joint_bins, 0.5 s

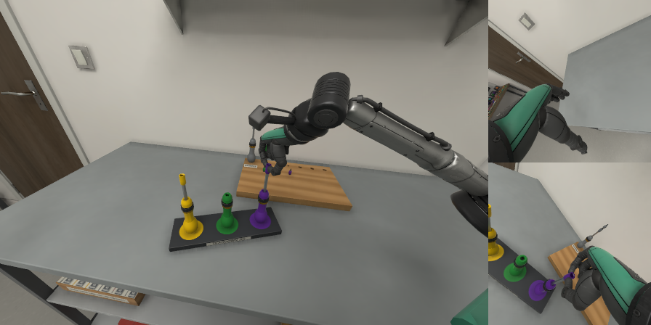R joints 86 71 -54 130 70 -90 55, 457 -223 205, 4 -1 -100, 100 0 4, 3, tips 18 34 106, 18 57 108, 7 45 63, -10 43 56, -22 42 51. L joints 86 66 -39 105 74 -99 30, 507 329 287, 0 0 -100, -100 0 0, 96, tips 15 12 123, 21 -106 124, 4 -106 125, -13 -107 122, -28 -104 102. Torso joints 224. Base. Head -20 23. Camera 154 -32 434, 79 -32 -51, -35 -94 5

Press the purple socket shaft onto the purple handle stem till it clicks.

123 130 126 131 124 133 130 0 128 128 128 128 128 128 128 128 128 128 128 128 128 128 128 128 128 128 128 128 128 128 255 128 128 128 128 128 128 128 128 128 128 128 128 128 128 128 128 128 128 128 128 128
